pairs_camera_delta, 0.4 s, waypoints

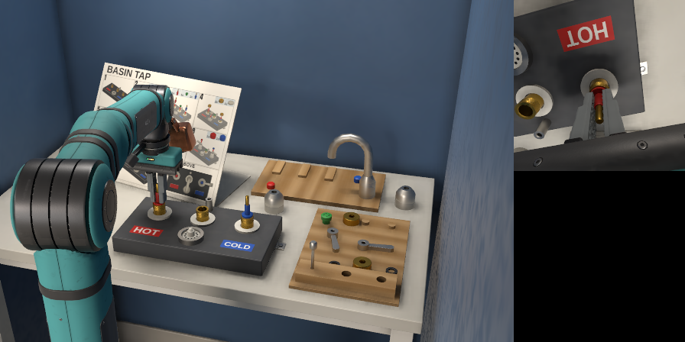R -223 57 1476, 0 88 47, -96 -13 24, 10. Camera 837, 0 -88 -47

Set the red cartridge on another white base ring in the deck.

position x=+1 y=-1 z=-1 rotation rx=-0.1 ry=+0.0 rz=+0.0 grip=+12
